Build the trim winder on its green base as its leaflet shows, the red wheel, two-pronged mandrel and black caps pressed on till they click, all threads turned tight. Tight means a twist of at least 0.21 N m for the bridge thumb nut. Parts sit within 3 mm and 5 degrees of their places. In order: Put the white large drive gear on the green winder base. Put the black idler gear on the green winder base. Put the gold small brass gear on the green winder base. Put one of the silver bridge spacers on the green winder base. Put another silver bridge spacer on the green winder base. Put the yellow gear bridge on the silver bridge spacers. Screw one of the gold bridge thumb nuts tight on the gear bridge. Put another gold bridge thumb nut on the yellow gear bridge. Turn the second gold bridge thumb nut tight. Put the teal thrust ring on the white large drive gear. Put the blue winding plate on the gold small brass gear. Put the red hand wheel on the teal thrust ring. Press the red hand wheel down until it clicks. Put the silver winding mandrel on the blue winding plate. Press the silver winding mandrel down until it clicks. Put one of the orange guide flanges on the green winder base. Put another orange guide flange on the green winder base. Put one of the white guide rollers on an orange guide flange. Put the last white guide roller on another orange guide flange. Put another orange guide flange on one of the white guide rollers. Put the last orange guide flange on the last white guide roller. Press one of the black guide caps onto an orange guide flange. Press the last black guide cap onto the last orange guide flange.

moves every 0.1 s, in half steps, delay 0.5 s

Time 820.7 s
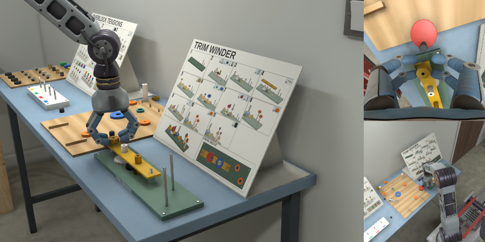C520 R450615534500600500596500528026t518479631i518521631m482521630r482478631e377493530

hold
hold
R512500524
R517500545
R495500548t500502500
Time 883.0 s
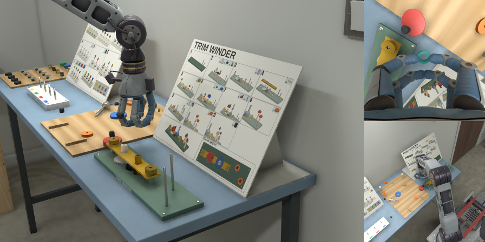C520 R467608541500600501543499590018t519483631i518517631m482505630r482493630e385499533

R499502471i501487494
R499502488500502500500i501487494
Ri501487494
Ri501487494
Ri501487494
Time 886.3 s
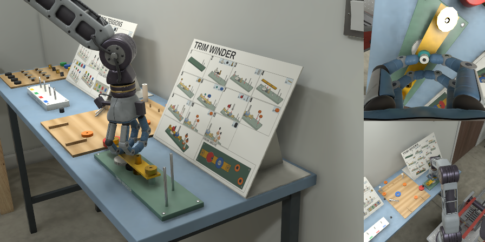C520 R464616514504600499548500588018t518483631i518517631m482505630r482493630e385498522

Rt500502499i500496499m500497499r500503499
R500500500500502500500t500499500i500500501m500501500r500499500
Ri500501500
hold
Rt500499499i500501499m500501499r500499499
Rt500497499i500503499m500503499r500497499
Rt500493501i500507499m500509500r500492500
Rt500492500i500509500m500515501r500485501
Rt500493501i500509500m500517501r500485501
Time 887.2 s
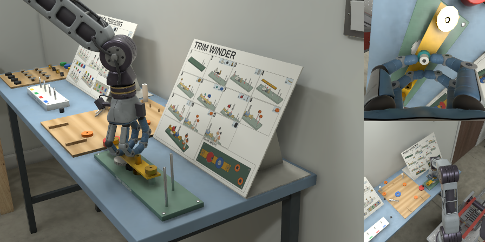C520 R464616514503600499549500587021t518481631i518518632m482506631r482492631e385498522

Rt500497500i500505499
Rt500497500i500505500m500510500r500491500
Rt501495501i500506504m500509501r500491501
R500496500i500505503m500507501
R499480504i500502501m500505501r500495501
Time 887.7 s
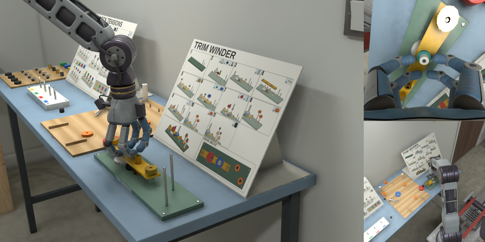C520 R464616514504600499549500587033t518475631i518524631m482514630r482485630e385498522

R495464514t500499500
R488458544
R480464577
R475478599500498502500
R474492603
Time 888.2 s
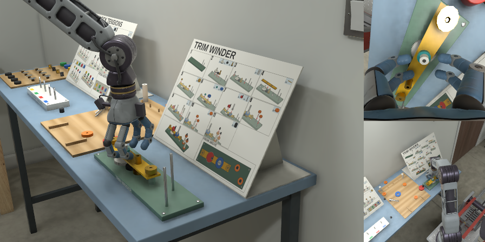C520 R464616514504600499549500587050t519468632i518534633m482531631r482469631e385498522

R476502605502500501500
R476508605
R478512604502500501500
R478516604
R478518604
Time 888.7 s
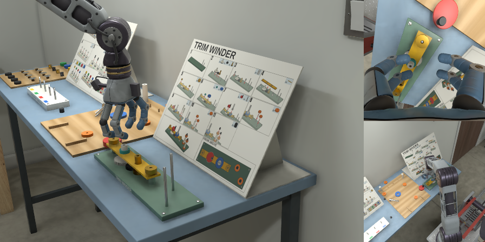C520 R460607529503600498548500587050t519467632i518533633m482533632r482467632e378494528

R480520604502500501500
R480520604
R480518604501498504500
R480514604
R481512601
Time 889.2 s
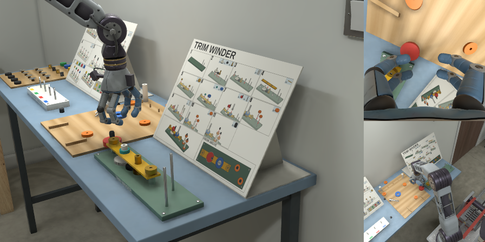C520 R454609557503600499548500587050t519467632i518533633m482533632r482467632e376493539

R484506588
R486504571
R491500549502500501500
R493500531
R497500513
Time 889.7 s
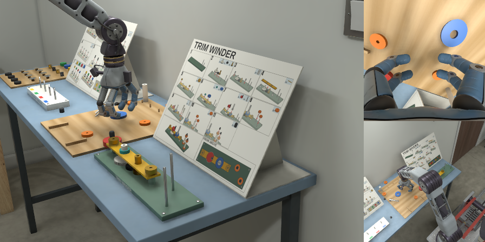C520 R448614585501600499548500588050t519467632i518533633m482533632r482467632e377497553

hold
hold
R500500500
hold
hold
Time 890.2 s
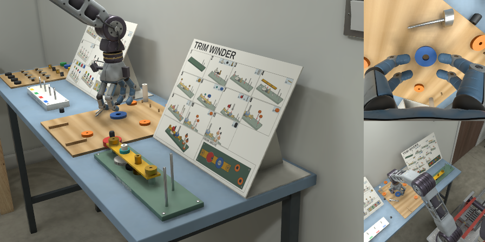C520 R445615602500600500548500588050t519467632i518533633m482533632r482467632e377500561

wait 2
R500514500
R500528500
R500534500
R500530502
R500526500
R500518500
R500508500
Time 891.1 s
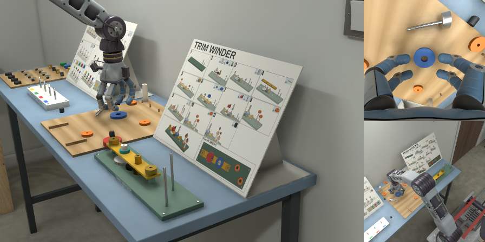C520 R445616603500600500548500588050t519467632i518533633m482533632r482467632e378500561

hold
hold
Rt500504499i500497499m500497499r500504499
Rt500505499i500495499m500495499r500505499
hold
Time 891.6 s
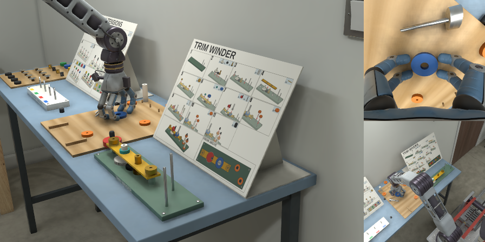C520 R445623603500600500548500588050t519467632i518533632m482533632r482467632e381503563

Rt500502499m500496499r500504499
Rt500504500i500495500m500495500r500505500
Rt500506500i500494500m500495500r500505500
Rt500505500i500499499m500495500r500499500
Rt500499499i500498499m500499499r500501499
Rt500501498i500493497m500495498r500506498
Rt500504497i500489496m500491496r500511496
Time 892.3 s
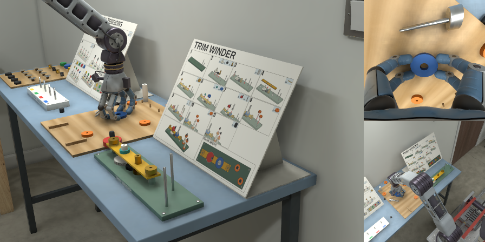C520 R444623603500600500548500588041t519472631i518529631m482528631r482472631e381503563

Rt500507497i500488495m500490496r500512495
Rt500504498i500492497m500493497r500509497
hold
hold
R501484496
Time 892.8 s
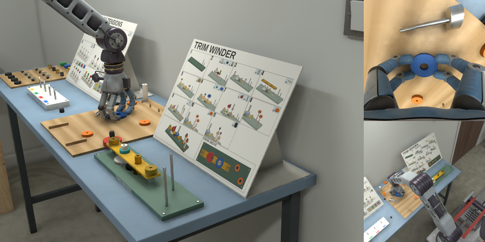C520 R444623603500600500548500588038t519473631i518527631m482525630r482473631e381503563

R504466485
R515462453
R526470422
R530474404
R531476398
R532478395
R534480395
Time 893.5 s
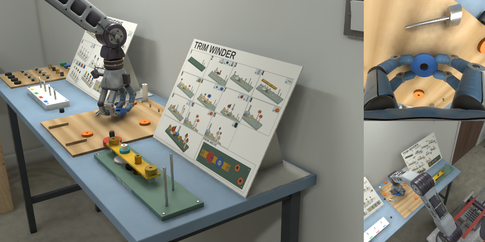C520 R445619600500600500548500588038t519473630i518527631m482525630r482473630e379502561

R534482395
R532482395
R532484395
R534486395
R534486395
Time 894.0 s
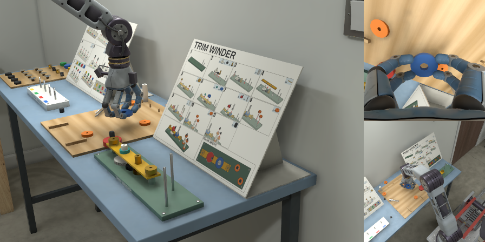C520 R454612574500600501548499588038t519473630i518527631m482525630r482473630e379497548

R534486395
R532486395
R532488395
R532490395
R533490397
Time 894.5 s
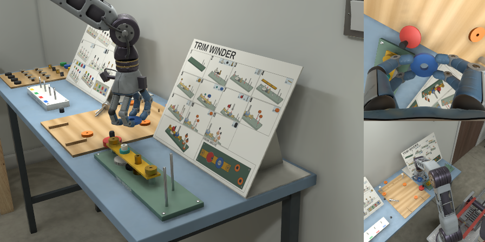C520 R463608545500600501548499588038t519473630i518527631m482525630r482473630e382497536

R527494409
R523496426
R516500449
R511502469
R505500486
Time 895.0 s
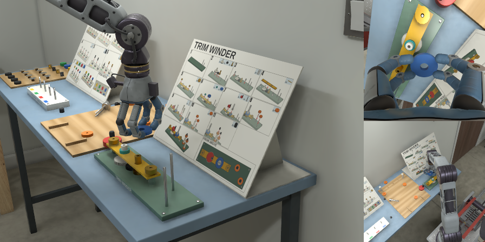C520 R472605517500600501548500588038t519473630i518527631m482525630r482473630e387500524

hold
R500500500
hold
hold
hold
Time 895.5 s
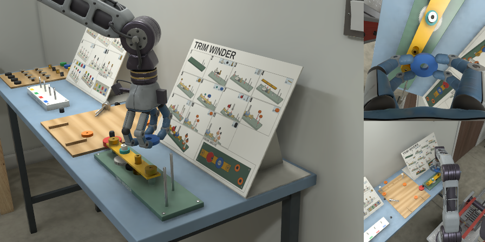C520 R477604502500600500548500588038t519473630i518527631m482525630r482473630e391504516

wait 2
R487510497500500498500
R473522492
R469526491500500498500
R473524492
R482522494
R493520496
R498514499
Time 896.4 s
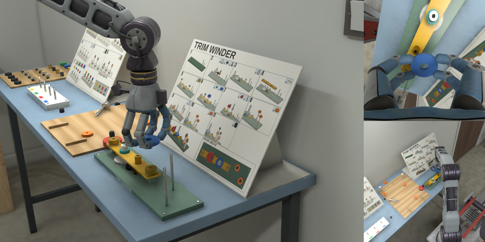C520 R476605502500600500548500588038t519473630i518527631m482525630r482473630e391503516

R498510500
R500506500
hold
hold
hold
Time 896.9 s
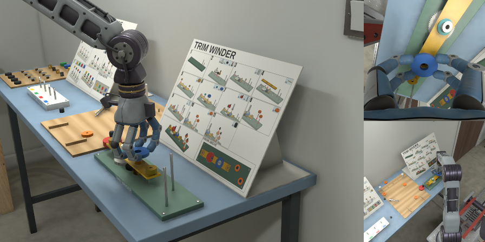C520 R470611500501600500548500588038t519473630i518527631m482525630r482473630e389502515

R500510500
R500520500
R500520500
R500512500
R500506500
hold
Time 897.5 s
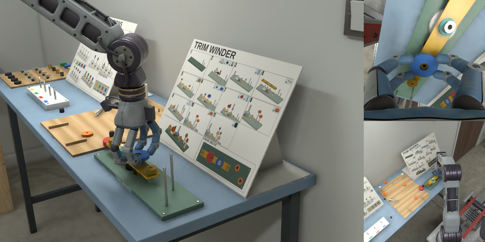C520 R470613500501600500548500588038t519473630i518527631m482525630r482473630e389502515

hold
R500502500t500502500i500496499m500496499r500505499
R500502500500502500500t500500501i500499500m500499500r500501500
Rt500499500i500501500m500501500r500499500
hold
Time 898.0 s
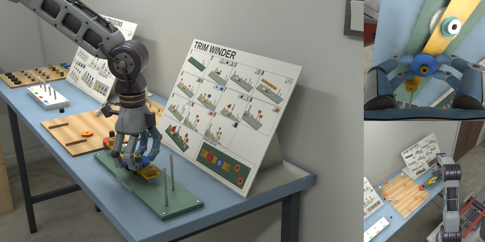C520 R470616500501600500548500588038t519473630i518527631m482525630r482473630e391503514

Rt500498500i500502500m500502500r500499500
Rt500498500i500502500m500502500r500498500
Rt500495501i500506502m500506500r500494501
Rt500494504i500509506m500509504r500491505
Ri500510507r500490506
Ri500510507r500491506
Ri500510506r500492505
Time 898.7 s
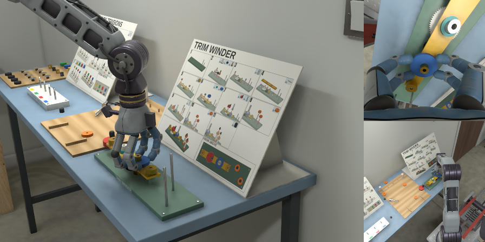C520 R470616500501600500548500587040t519472630i518529630m482526630r482472630e391503514

R500510500498502500500i500510505r500492504
R499508502i500510504
R497492505500502500500i500511504
R493476512500504500500i500509503
R480460538500510500500i500496497r500501499
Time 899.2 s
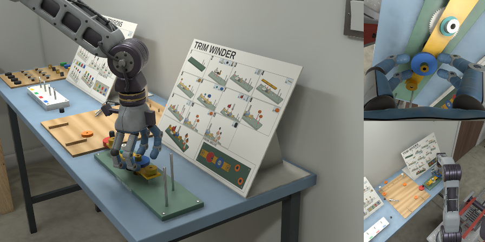C520 R470615500501600500548499588051t519466634i518533634m482535634r482466634e390503514

R467462566500514500500i500493496r500505497
R459476584500516500500i500493496
R456490591500518502500
R457502593502518501500
R457508593502518501500r500501500
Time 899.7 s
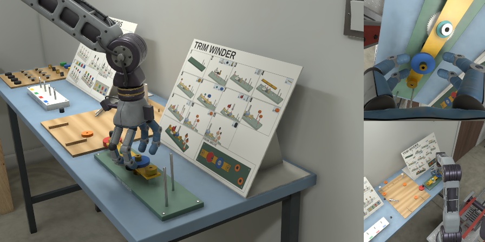C520 R469612502501600499551500586061t519466635i518543639m482535634r482459637e389502515

R459510592500518502500
R460506590500518502500
R465502578502516500500
R472500562502512500500
R479502540500508502500
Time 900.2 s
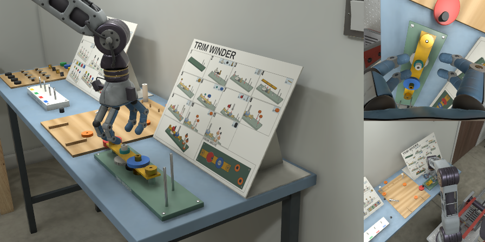C520 R456608527501600500565500576054t519465634i518535634m482535634r482464634e377493527

R489504523500504502500
R496504509
R499502502
hold
hold
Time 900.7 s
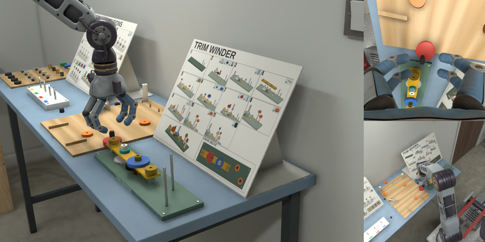C520 R448609545501600499574500567054t519465635i518535634m482535634r482465635e372491534

hold
hold
R500500500500502500500
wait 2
R500516500t500501498i500498498m500498498r500502498
R500532500t500502500i500496499m500496499r500504499
R500542500t500506499i500491498m500491498r500509498
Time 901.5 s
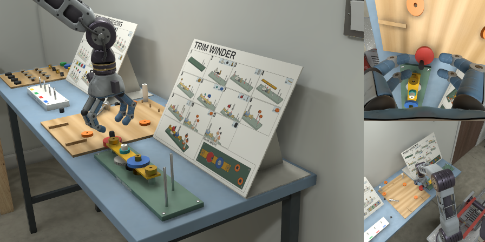C520 R447610547500600500575500567054t519465635i518535634m482535634r482465635e372491535

R502542500t500501500i500499500m500499500r500501500
R502538500t500502499i500495498m500495498r500505498
R500530500t500497499i500504499m500504499r500496499
R498524500r500497499
R500518500i500504500
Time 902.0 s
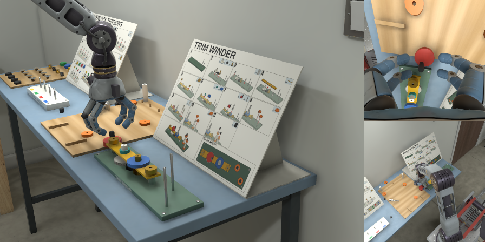C520 R447613547500600500575500566051t519466633i518534633m482534633r482466633e374492535

hold
hold
R500502500t500502499i500498499m500498499r500501499
Rt500505499i500495499m500495499r500505499
Rr500508499
